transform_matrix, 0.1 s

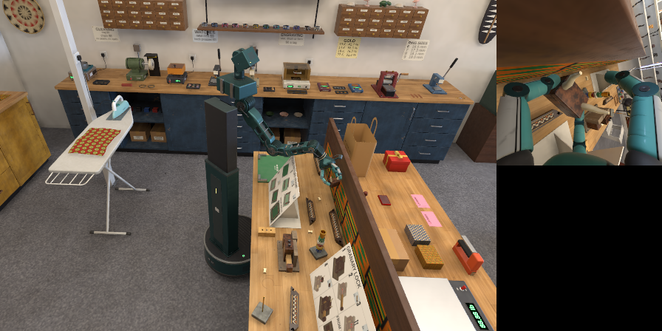R 229 -640 267, -27 -82 -51, -90 2 44, 75, tips 0 -43 152, 46 27 152, -36 21 152. Base. Camera -1149 -1315 1411, 56 58 -59, 73 -68 3
matrix: 0.348 -0.899 -0.265 0.229 -0.577 0.017 -0.817 -0.640 0.739 0.437 -0.513 0.267; gripper: 0.075; thumb: 0.000 -0.043 0.152; index: 0.046 0.027 0.152; middle: -0.036 0.021 0.152
base: 0.000 0.000 0.000

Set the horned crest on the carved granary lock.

matrix: 0.358 -0.898 -0.253 0.180 -0.570 0.004 -0.821 -0.675 0.739 0.439 -0.511 0.283; gripper: 0.061; thumb: 0.000 -0.030 0.149; middle: -0.021 0.013 0.148
